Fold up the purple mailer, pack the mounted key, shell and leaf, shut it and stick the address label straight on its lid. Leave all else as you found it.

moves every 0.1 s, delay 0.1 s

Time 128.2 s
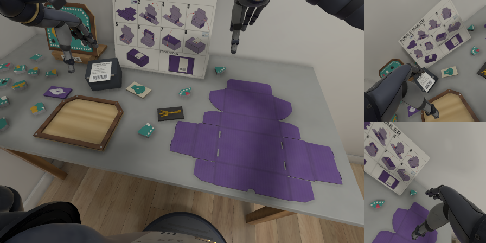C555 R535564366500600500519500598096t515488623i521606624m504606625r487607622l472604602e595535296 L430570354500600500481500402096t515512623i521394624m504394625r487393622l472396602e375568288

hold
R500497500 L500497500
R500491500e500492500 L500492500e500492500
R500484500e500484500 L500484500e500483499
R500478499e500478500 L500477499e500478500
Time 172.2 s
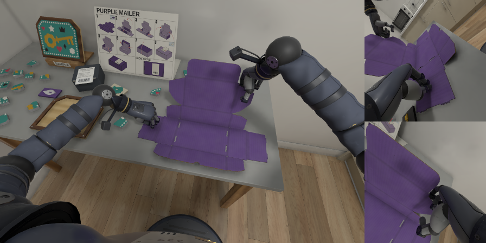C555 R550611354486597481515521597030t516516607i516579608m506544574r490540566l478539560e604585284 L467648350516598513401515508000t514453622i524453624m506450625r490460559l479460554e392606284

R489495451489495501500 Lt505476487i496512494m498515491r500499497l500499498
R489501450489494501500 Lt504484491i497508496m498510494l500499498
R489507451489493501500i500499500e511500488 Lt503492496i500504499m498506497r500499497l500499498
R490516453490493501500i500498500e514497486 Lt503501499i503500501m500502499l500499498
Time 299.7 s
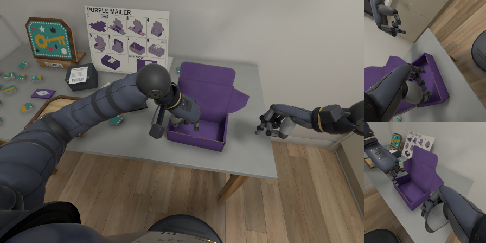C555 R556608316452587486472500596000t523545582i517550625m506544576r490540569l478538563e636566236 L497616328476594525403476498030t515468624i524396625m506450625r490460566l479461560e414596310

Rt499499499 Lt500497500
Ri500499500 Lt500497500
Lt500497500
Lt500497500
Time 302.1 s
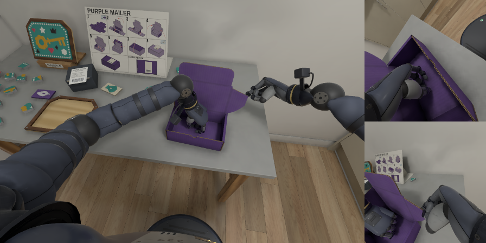C555 R556613357426567505507500600000t521544581i517548624m506544575r490541566l478539560e626577259 L507647347472594520408468523007t516458625i523423623m506449626r490460567l479461560e429601313

Li501498503
Li501496504
R500501503 Li502494504
R499501504 Li502493505
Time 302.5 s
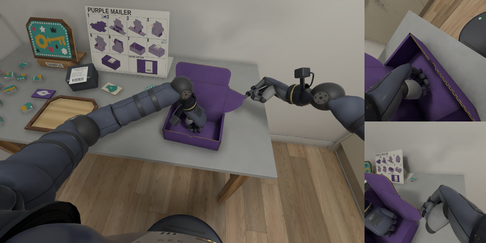C555 R556612357426567505507500600000t521544581i517548624m506544575r490541566l478539560e627577259 L506649347469593520409465523000t516458625i522442620m506450625r490460567l479461560e429601312

Li502493505
R500501502
Li501493505
L497508500i501494505
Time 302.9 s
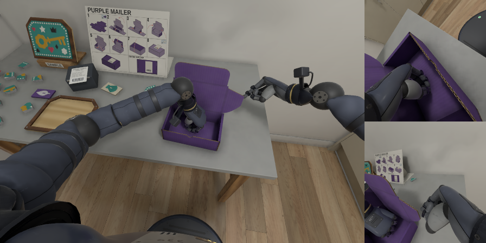C555 R556613357426567505507500600000t521544581i517548624m506544575r490541566l478539560e627577259 L505649347468592521410463523000t516459625i522448621m506451625r490460567l479461560e429601312

Li502494504
R495500497 Li502495504
R486499486 L495508501i502496504
R481499477500501499500
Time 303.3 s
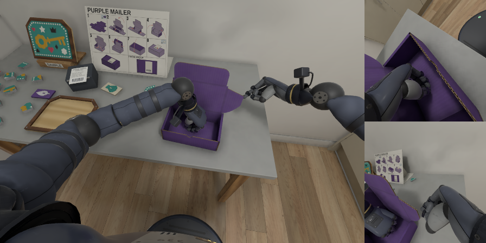C555 R555613356426567505507500600000t521544581i517548624m506544575r490541566l478539560e626577259 L505649347468592521410463523000t515460626i522451622m506452624r490460567l479461560e429601312

R481501471501501496500 Li502497503
R481503470502500492500 Lt501487496i501495502m500501499r500500499l500500499
R477505473502500489500 Lt503475490i500500499m500506496r500500497l500500498
R472504480503500488500i500499500 Lt504465483i498505497m499511493l500500497
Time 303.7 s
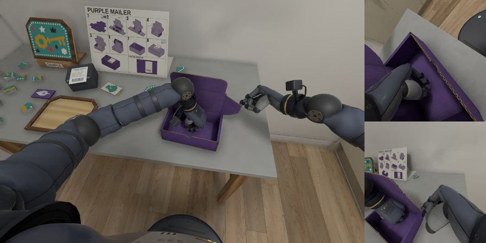C555 R547613343432573508508497600000t521544581i517549625m506544575r490541566l478539560e629577253 L505649347467592521410463523000t514461626i522455622m506453624r490460566l479461559e429601312

R468502490504500488500 Lt506460479i498508496m498513492r500500497
R469498501506499487500 Lm498513492r500500497l501500497
R475493513510498487500i500498499 Lr500500497
R482491523512497488500e484504527 Lt505464480i498508496r500500497l501499498
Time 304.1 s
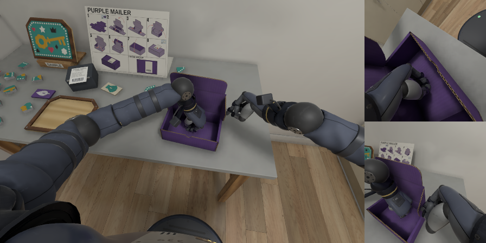C555 R535613340447584514506487599000t521544581i517548624m506544575r490541566l478539560e623582261 L505649347467592521410463523000t514458625i522454622m506454623r490460562l479461556e429601312

R486493529513497488500e484502526 L497507500r500500497l500500498
R488495532513498488500 Ll500500498
R490500533513498489500i500501501 Lt505464480r500499497l500500498
R492506532514499490500i500502501 Ll500499498
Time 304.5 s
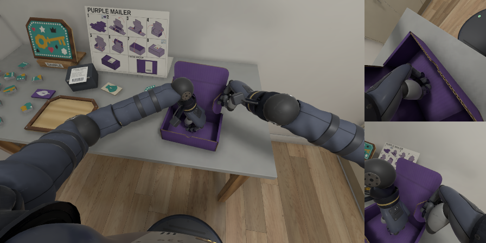C555 R531610351460587528499470595000t521544580i518544623m506543575r490541566l478539560e618583270 L505649348467592521410463522000t514457625i523454622m506454623r490460559l479460554e429601312

R495510529515500490500
R496511522512500491500i499506502 Lr500499499l500499499
R498507512506500495500i499506502 Ll500499499
R499503505502500499500i499506502 Lr499499499
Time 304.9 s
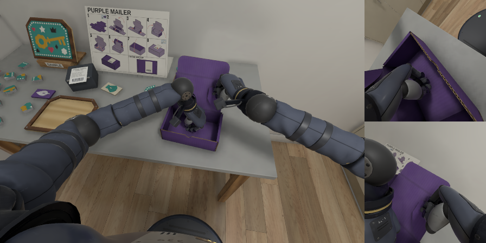C555 R529613363472585545492452587000t521544580i518545624m506544575r490540566l478539560e611589275 L505649348467592521410463522000t514457625i523454622m506454623r490459557l479459552e429601312

Lr499499499l500499499
Lr499499499
Ri498507502 Lr500498499
Ri498508502
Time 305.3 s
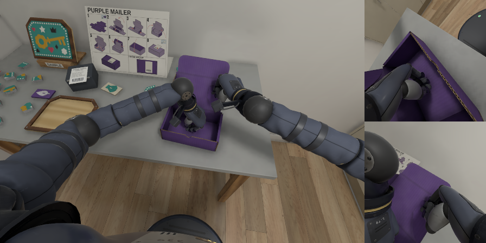C555 R528613364473584546491450586000t521544580i518545624m506544575r490540566l478539560e610590275 L505649348467592521410463522000t514457625i523454622m506454623r490458556l478458551e429601312

Lr500499500
Ri498508502
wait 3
Ri498509503
hold
R501499499497500502500i498510503
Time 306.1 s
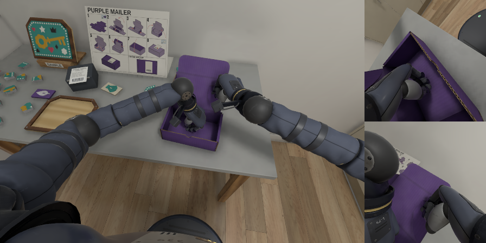C555 R528613364473584546491450586000t521544580i517547624m506544575r490540566l478539560e610590275 L505649348467592521410463522000t514457625i523454622m506454623r490457556l478458551e429601312

R503495491492500505500i498508502
R504492483488501508500i498508502e513485495
R506493476487501509500i499505501e516485491
R507496473487501510500i499503501e517488486
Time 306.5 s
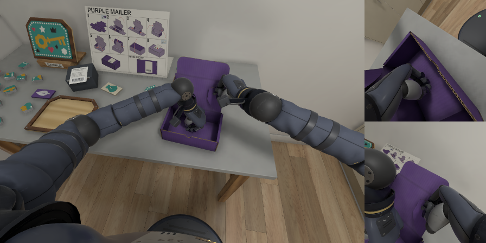C555 R529611356465587534496462592000t521544580i516553626m506544575r490540566l478539560e615585272 L505649348467592521410463522000t514457625i523454622m506454623r490457556l478458551e429601312

R508499473486501511500
R510503473487502511500
R511508474488502510500i500498499
R513510478488502511500i501495499
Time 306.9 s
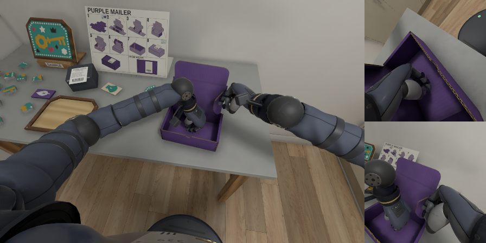C555 R533612345453586521503478597000t521544580i516555626m506544575r490540566l478539560e620583266 L505650348467592521410463522000t514457625i523454622m506454623r490457556l478458551e429601312

R518509485489502512500i501495499
R521506487491501510500i501496499
R520503482
R517501476499500501500
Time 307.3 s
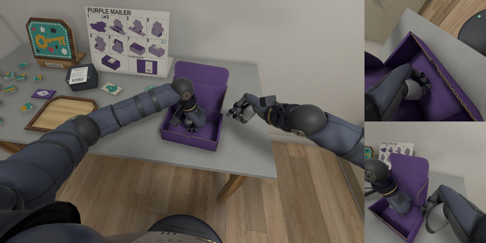C555 R540614336441580510507492599000t521544580i517548625m506544575r490540566l478539560e627580255 L505650348467592521410463522000t514457625i523454622m506454623r490457556l478458551e429601312

R516501474
R513501478
R507501489
hold
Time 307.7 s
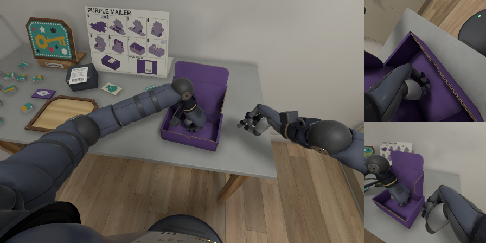C555 R546614326441580511507492599000t521544580i518547624m506544575r490540566l478539560e633575243 L505650348467592521410463522000t514457625i523454622m506454623r490457556l478458551e429601312

R499500502
R499500502
Rt500500501i499503501
Rt499500512i499511503m500500507
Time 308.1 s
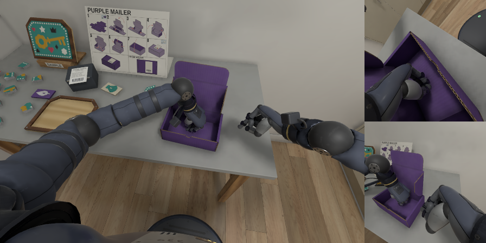C555 R546614326441580510507492599000t521544580i518547624m506544575r490540566l478539560e633575242 L505650348467592521410463522000t514457625i523454622m506454623r490457556l478458551e429601312

Rt497486535i500532505m499510530
Rt495459542i504544502m499538546l501500500
Rt495447530i506543499m500560541
Rt497456510m501553521
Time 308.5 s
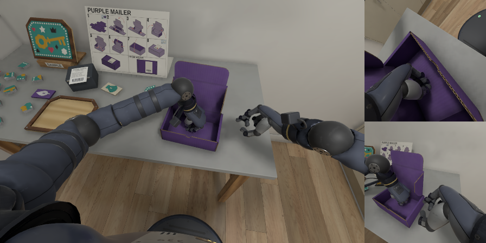C555 R546614326441580510507492599056t517511625i520587629m505576621r490540566l478539560e633575242 L505650348467592521410463522000t514457625i523454622m506454623r490457556l478458551e429601312

Rt499480499i503514497m501524504
Rt499492498i502510497m501510499 Li498507497m498511493
Lt504465480i498506497
Ri501507498 Lt504466481m498510493
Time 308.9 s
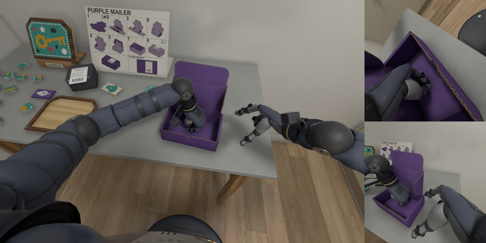C555 R546614326441580510507492599096t515489623i523600626m506604625r490540566l478539560e633575242 L505650348467592521410463522000t515457625i524455622m506454623r490457556l478458551e429601312

Lt503471485i498503499m498508495
R504496500501498498500t500505501i500496500m500494500 L494501499t503472486i498502499r500500501l500500501
R515484498503492493500t500512501i500488500m500488500 L486484499500501500500t501490495i500491503m499496500r500502502l501501503
R525472495506486487500t500516501i500487500m500488500 L480464498502501499500t500519501i501474504m500475503r500504505l501503504
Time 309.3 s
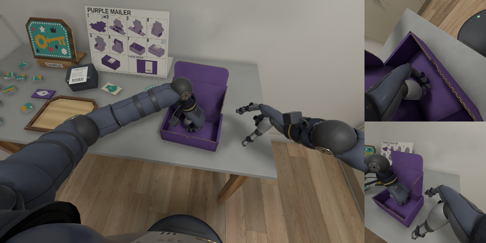C555 R548613325443581510504491600096t515490624i523601625m506603625r490540566l478539560e633574241 L503649347467592521410462523000t516457624i524452623m507453623r490457556l478458551e429601312

R529467492508483484500t500513500i500489500m500488500 L485451493504501498500t499535501i501465502m501464502r500502508l501502507
R529466491508482484500t500506500i500497500m500496500 L490451485504500497500t499534502m500468502r500501507l500501503
R530467493507482485500t500502500i500498500 L490455478501494493500t499523499i499483499m499481499l500500502
R530468494507483485500t500506500i500498500m500498500 L486461474498488490500r500500502l500500502
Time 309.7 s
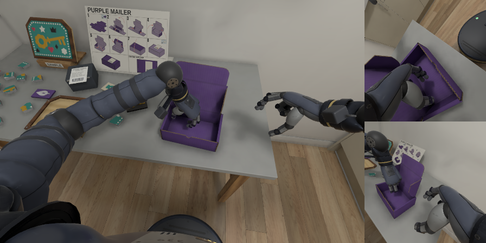C555 R562599322461592507476482595070t515505624i523589625m506591625r490540566l478539560e637562234 L497628343471592526408466521054t515487625i525418626m507418626r490460564l478461557e420596313

R528468493507483485500t501517499i500492500m500492499r500500498l501501498 L480470476497483488500t500504499i499497500m499497500
R528468492507482484500t500501500i500498500m500496500r500500501l501500500 L477478482496479488500r500500501
R528468491507482484500r500500501 L476486494497476490500
R525473493507485486500l500500501 L476491507498474493500
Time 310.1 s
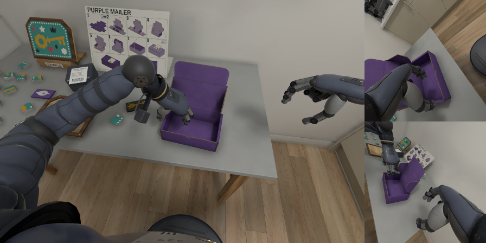C555 R576585319481598510448481583057t515513624i523585625m506586625r490540565l479539559e638556227 L489616333483597516402483495065t515493624i524413625m506413625r490460566l478461559e407595306

R515485497504491493500 L476494516499474494500
L476497521501474495500
L476499524501473497500
L476499526501473497500
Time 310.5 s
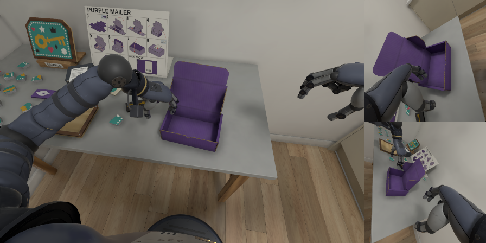C555 R581579318489598514437482576065t515507624i523586625m506587625r490541566l479539560e638554225 L479614340486599509410492457065t515493624i524413625m506413625r490460566l478461559e396594299

L477499526501474497500
L476498526501474498500
L476499526501474498500
L476499527501473497500
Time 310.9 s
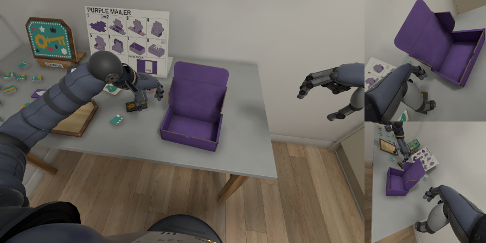C555 R581579318489598513437482576065t515507624i523586625m506587625r490541566l479539560e638554225 L468613352488599505435496424065t515493624i524413625m506413625r490460566l478461559e392593296

L476499526501473497500
L476499526502474497500
L477499526502474498500
L477501526501473498500
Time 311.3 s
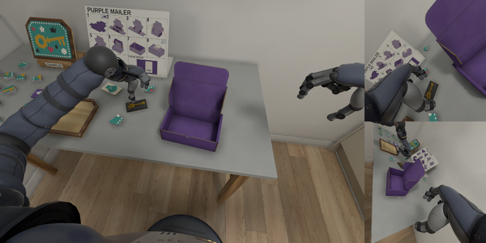C555 R581579318489598513437482576065t515507624i523586625m506587625r490541566l479539560e638554225 L457613363492600502470500405065t515493624i524413625m506413625r490460566l478461559e392594295

L476505526501473497500
L477513525501475497500
R500500500500500499500 L481526520501479498500
L486539515501485499500
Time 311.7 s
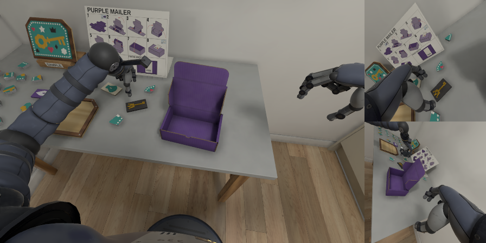C555 R581579318489599513437483576065t515507624i523586625m506587625r490541566l479539560e638554225 L446619375496600500513501401065t515493624i524413625m506413625r490460566l478461559e397597297

L494548507501493500500
L498548501
L500541499
L500530499500500500500
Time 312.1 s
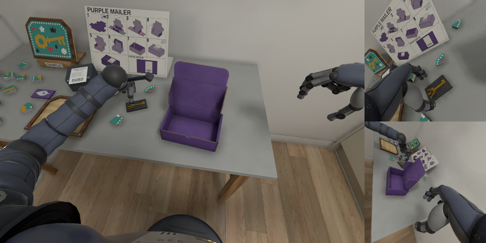C555 R581579318489599513437483576065t515507624i523586625m506587625r490541566l479539560e638554226 L445637377496600501519501402065t515493624i524413625m506413625r490460566l478461559e398603293

L500515500
L500504500
hold
hold
L500500500
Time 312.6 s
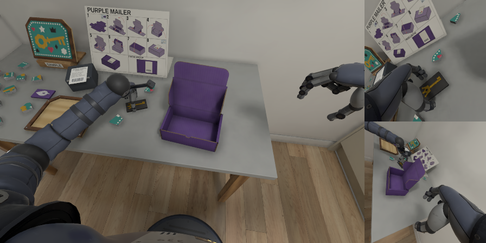C555 R581579318489599513437483576065t515507624i523586625m506587625r490541566l479539560e638554226 L445643377496600501519501402065t515493624i524413625m506413626r490460566l478461559e399605291

hold
R500500498
L500500501
hold
hold
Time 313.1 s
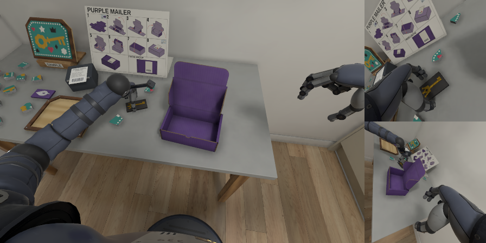C555 R581579317489599513437483576065t515507624i523586625m506587625r490541566l479539560e638554225 L445643378496600501519501402065t515493624i524413625m506413625r490460566l478461559e399605291

R500500500
hold
L501500503500497500500e502499504
L502500508500492500500
L502500510500492500500
L502500505500496500500
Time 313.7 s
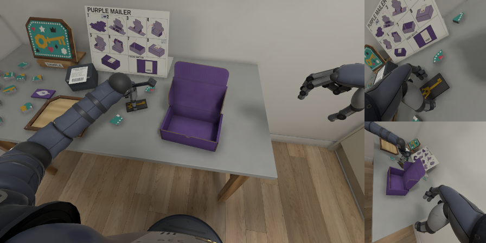C555 R581579317489599513437483576065t515507624i523586625m506587625r490541566l479539560e638554225 L445643380496600500526501404065t515493624i524413625m506413625r490460566l478461559e402605294

hold
hold
L499500500
L499503500
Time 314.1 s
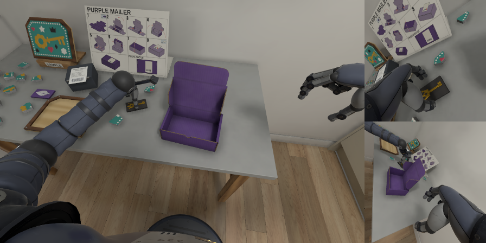C555 R581579317489599513437483576065t515507624i523586625m506587625r490541566l479539560e638554225 L446643380496600500528501404065t515493624i524413625m506413625r490460566l478461559e403605294

L500509500
L500513500
L500516500
L500513500
